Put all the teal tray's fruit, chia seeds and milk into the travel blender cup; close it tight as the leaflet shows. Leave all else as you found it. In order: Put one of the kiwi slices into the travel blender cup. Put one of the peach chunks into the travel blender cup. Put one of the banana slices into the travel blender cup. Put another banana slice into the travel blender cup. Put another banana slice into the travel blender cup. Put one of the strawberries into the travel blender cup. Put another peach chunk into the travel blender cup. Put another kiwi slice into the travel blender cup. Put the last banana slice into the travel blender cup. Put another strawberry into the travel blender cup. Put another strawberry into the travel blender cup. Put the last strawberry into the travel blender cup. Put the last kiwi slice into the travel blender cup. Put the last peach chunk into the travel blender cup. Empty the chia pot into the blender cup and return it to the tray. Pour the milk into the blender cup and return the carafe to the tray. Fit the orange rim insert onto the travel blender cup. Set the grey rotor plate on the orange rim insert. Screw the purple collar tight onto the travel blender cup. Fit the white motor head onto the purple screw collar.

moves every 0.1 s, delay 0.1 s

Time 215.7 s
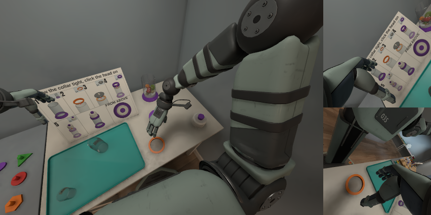C554 R498615303500600499441500419074t513496604i518582605m504582605r490582602e541513295 L399579302500600500535500406081t513510603i518411604m503411605r489410602e390530215 E480554

hold
Ri500501500r500499500
Rt500497500i501504500m500502500r500485498
Rt500495499i502506499m501505500r500461485
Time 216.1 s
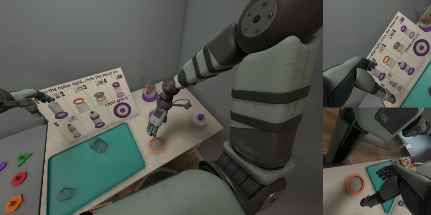C554 R498615303500600499441500419074t513496604i518583605m504582605r490581602e541513295 L399579302500600500535500406081t513510603i518411604m503411605r489410602e390530215 E480554

Rt500494499i502505499m502506500r501454464
Ri501503499m502505500r502468459
hold
Rr501498487
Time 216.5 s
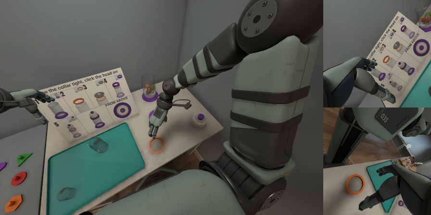C554 R498615303500600499441500419081t513490603i520588604m505589606r491534566e541513295 L399579302500600500535500406081t513510603i518411604m503411605r489410602e390530215 E480554

Rr501499494
Rr500500496
hold
R501503499t500502501i500494502m500499500
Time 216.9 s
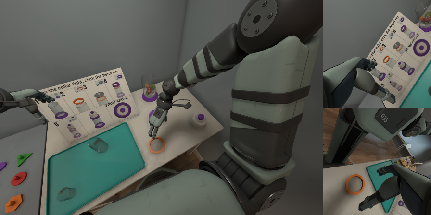C554 R498615303500600499441500419081t513489603i520589604m506589606r492533556e541513295 L399579302500600500535500406081t513510603i518411604m503411605r489410602e390530215 E480554

R502515499t500505501i500490501m500495500
R503529500500501500500t500508501i500488501m500492500
R503541501t500511501i500489500m500489500
R503545501501501501500t500510501i500490500m500489500
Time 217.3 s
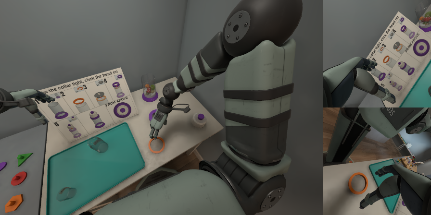C554 R499624303500600499440500420074t513494604i520578605m506583605r491533556e538517299 L399579302500600500535500406081t513510603i518411604m503411605r489410602e390530215 E480554

R504539500501501501500t500507500i500489500m500489500
R504529500i500489500m500489500
R502514499t500503498i500489500m500488500
Rt500506499i500495500m500488500
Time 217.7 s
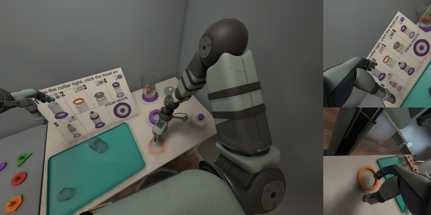C554 R500640303500600500440500420051t513504605i520565606m506570606r491533556e533528308 L399579301500600500535500406081t513510603i518411604m503411605r489410602e390530215 E480554

Rt500509500i500495500m500495500
Rt500511500m500495500
Rt500511500m500497500
Rt500503500i500497499m500496499
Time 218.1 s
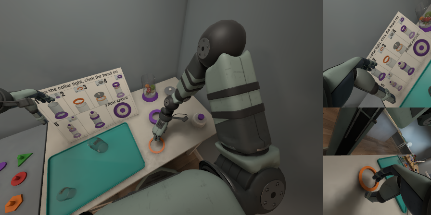C554 R500640303500600500440500420034t513513605i520559606m506561606r491533556e532529309 L399579302500600500535500406081t513510603i518411604m503411605r489410602e390530215 E480554

Rt500509499i500494499m500493498r500500498
Rt500501500i500501500m500499500r500501500
Rt500502500i500501500
Rt500500501i500503501m500503501r500500501
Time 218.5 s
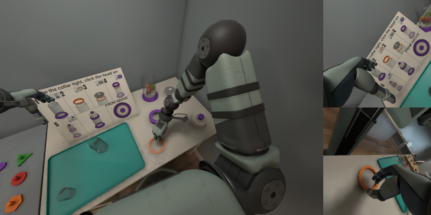C554 R500640303500600500440500420024t513520604i520556605m506556605r491534555e532528309 L399579302500600500535500406081t513510603i518411604m503411605r489410602e390530215 E480554

Rt500501500i500501500
hold
hold
R501510499
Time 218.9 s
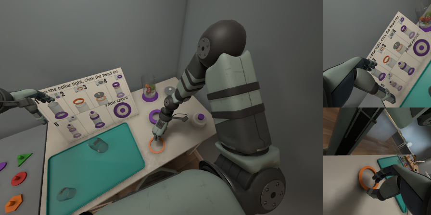C554 R500640303500600500440500420025t513520604i520558605m506558605r491534556e532528309 L399579302500600500535500406081t513510603i518411604m503411605r489410602e390530215 E480554

R502519498
R502520498
R501517498
R501509499
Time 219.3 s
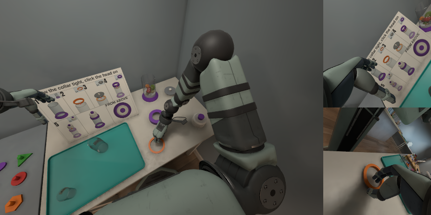C554 R500647302500600500440500420025t513521604i520558605m506558605r491534556e530534312 L399579302500600500535500406081t513510603i518411604m503411605r489410602e390530215 E480554

R501502499
R501500499
hold
hold
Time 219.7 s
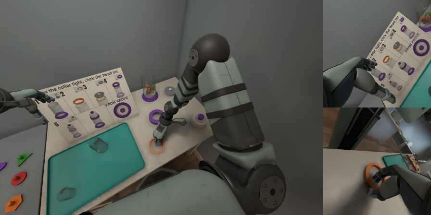C554 R500649302500600500440500420025t513521604i520558605m506558605r491534556e530536313 L399579302500600500535500406081t513510603i518411604m503411605r489410602e390530215 E480554

hold
hold
R501501499
R501503499
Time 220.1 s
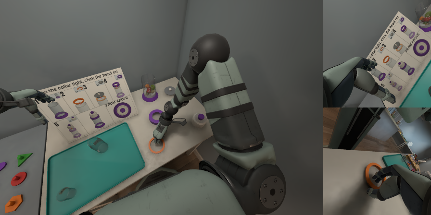C554 R500649302500600500440500420025t513521604i520558605m506558605r491534556e530536313 L399579302500600500535500406081t513510603i518411604m503411605r489410602e390530215 E480554

R501504500
R501504500
R501504499
R501504499
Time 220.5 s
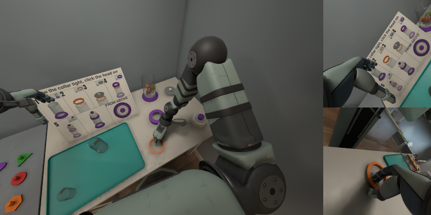C554 R500651302500600500440500420025t513520604i520558605m506558605r491534556e529537314 L399579302500600500535500406081t513510603i518411604m503411605r489410602e390530215 E480554

R501499499
hold
hold
R501500500
